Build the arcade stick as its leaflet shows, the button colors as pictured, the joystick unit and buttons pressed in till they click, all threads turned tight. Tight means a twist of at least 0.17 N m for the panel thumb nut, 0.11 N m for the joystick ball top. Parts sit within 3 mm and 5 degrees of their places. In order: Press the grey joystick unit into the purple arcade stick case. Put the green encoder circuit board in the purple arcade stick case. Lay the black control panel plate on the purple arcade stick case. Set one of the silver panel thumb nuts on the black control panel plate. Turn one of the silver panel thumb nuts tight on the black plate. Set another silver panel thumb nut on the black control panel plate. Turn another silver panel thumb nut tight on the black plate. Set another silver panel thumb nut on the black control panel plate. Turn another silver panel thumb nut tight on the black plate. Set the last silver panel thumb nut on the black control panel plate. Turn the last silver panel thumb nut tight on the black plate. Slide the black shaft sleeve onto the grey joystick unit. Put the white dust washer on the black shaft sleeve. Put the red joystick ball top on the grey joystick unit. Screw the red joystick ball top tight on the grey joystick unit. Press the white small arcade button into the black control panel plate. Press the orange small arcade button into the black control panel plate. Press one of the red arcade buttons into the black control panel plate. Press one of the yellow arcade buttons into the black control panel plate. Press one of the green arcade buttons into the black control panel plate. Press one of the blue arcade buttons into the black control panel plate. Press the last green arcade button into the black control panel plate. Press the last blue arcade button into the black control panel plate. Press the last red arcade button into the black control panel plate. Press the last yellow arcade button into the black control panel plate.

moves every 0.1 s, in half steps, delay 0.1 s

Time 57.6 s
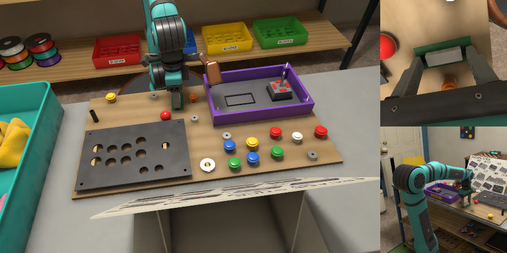C548 R477646409499600500497500600064

hold
hold
hold
R500502497501500499474
hold
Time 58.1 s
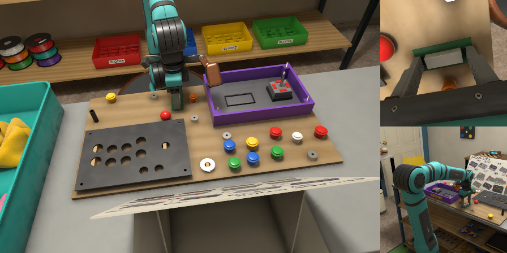C548 R477646409500600500497500600054

hold
R500502497500500500500
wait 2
R499488499500502500500
R500472497500508500500
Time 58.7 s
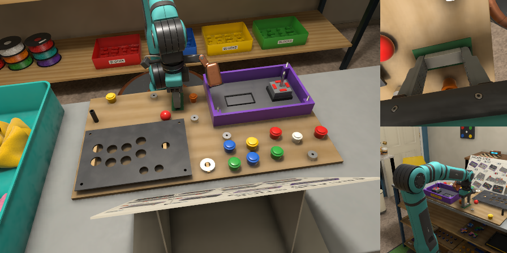C548 R478646409500600500497500600051

R506450497500524500500
R517432496500542500500
R537420496500556500500
R561414493500566500500
